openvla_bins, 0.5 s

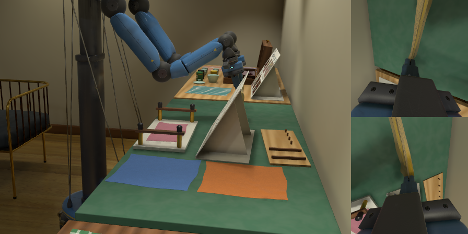R 293 -130 1985, 29 94 19, 94 -24 -25, 2. L 337 -187 2197, 29 94 18, -94 24 25, 2. Base. Camera 1338, 2 -97 -26

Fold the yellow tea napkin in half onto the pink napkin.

95 92 124 122 136 94 0 94 91 124 121 135 94 0 128 128 128
